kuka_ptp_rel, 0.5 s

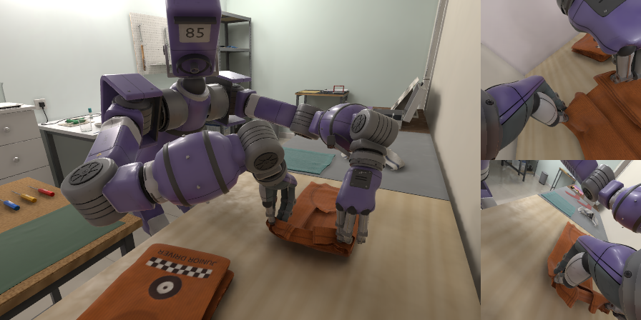R joints 102 43 -60 98 104 -83 -50, 485 -93 87, -1 0 -100, -20 98 0, 0, tips 13 36 125, 21 48 125, 2 50 125, -13 47 121. L joints 113 8 -65 53 89 -72 -39, 636 -59 86, 0 1 -100, -20 98 1, 0, tips 16 -37 125, 22 -53 126, 7 -50 126, -13 -47 122. Torso joints 302. Base. Camera 796 -537 418, -64 69 -34, 74 67 -2

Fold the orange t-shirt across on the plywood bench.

R: PTP_REL {A1 0.69, A2 -0.55, A3 0.10, A4 0.37, A5 0.07, A6 -0.25, A7 1.21}
L: PTP_REL {A1 0.25, A2 1.02, A3 0.30, A4 1.48, A5 0.14, A6 -0.64, A7 0.68}
